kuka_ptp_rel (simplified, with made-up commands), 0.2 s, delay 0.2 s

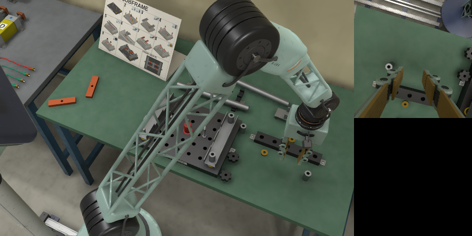R joints 59 30 116 1 35 -49, 377 -563 157, 0 2 -100, 19 98 2, 49. Torso joints 92. Base. Camera -335 -282 1368, 57 10 -82, 12 -99 -4

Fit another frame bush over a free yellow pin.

PTP_REL {A1 1.08, A2 2.88, A3 -2.26, A4 0.00, A5 -0.65, A6 -1.07}
